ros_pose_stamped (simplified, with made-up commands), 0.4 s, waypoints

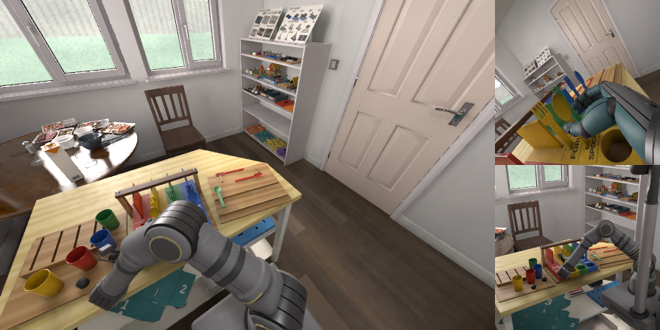R 483 185 125, 97 -18 -14, -18 -98 3, 25, tips 11 21 105, 18 58 105, 4 58 105. Base. Head -33 39. Camera 11 112 660, 65 -43 -63, -55 -83 0
pose: {position: {x: 0.4834, y: 0.1846, z: 0.1254}, orientation: {x: 0.754, y: -0.058, z: 0.650, w: 0.068}}
gripper: {position: 0.0246}
thumb: {thumb_x: 0.0107, thumb_y: 0.0209, thumb_z: 0.1047}
index: {index_x: 0.0182, index_y: 0.0582, index_z: 0.1052}
middle: {middle_x: 0.0039, middle_y: 0.0579, middle_z: 0.1054}
base: {forward: 0.0000, left: 0.0000, turn_left: 0.000}
head: {pan: -0.583, tilt: 0.687}

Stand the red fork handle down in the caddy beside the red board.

pose: {position: {x: 0.4836, y: 0.1843, z: 0.1325}, orientation: {x: 0.754, y: -0.058, z: 0.651, w: 0.069}}
gripper: {position: 0.0258}
thumb: {thumb_x: 0.0106, thumb_y: 0.0173, thumb_z: 0.1052}
index: {index_x: 0.0178, index_y: 0.0632, index_z: 0.1067}
middle: {middle_x: 0.0039, middle_y: 0.0539, middle_z: 0.1029}
base: {forward: 0.0000, left: -0.0001, turn_left: 0.000}
